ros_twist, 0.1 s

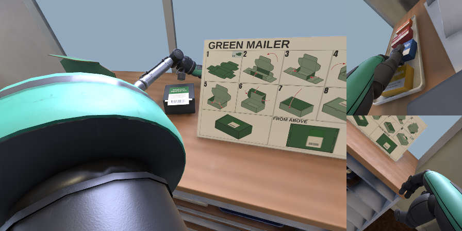R 412 -217 98, 20 27 -94, 54 77 33, 31, tips 15 24 125, 24 70 125, 6 70 125, -10 40 66, -21 39 60. L 510 575 3, 28 -6 -96, -82 51 -27, 0, tips 56 -104 74, 25 -110 122, 4 -107 126, -12 -107 122, -31 -101 104. Base. Head 62 38. Camera 99 77 423, 28 70 -66, 88 -47 -12

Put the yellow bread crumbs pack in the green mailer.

right_twist: {linear: {x: 0.000, y: 0.000, z: 0.000}, angular: {x: 0.00, y: 0.00, z: 0.00}}
right_gripper: {position: 0.031}
right_thumb: {thumb_x: 0.000, thumb_y: 0.000, thumb_z: 0.000}
right_index: {index_x: 0.000, index_y: 0.000, index_z: 0.000}
right_middle: {middle_x: 0.000, middle_y: 0.000, middle_z: 0.000}
right_ring: {ring_x: 0.000, ring_y: 0.000, ring_z: 0.000}
right_little: {little_x: 0.000, little_y: 0.000, little_z: 0.000}
left_twist: {linear: {x: -0.007, y: 0.006, z: -0.002}, angular: {x: 0.01, y: 0.00, z: 0.05}}
left_gripper: {position: 0.000}
left_thumb: {thumb_x: 0.000, thumb_y: 0.000, thumb_z: 0.000}
left_index: {index_x: -0.016, index_y: 0.003, index_z: 0.002}
left_middle: {middle_x: 0.000, middle_y: 0.000, middle_z: 0.000}
left_ring: {ring_x: 0.000, ring_y: 0.000, ring_z: 0.000}
left_little: {little_x: 0.000, little_y: 0.000, little_z: 0.000}
cmd_vel: {linear: {x: 0.000, y: 0.000}, angular: {z: 0.00}}
head: {pan: 0.00, tilt: 0.00}
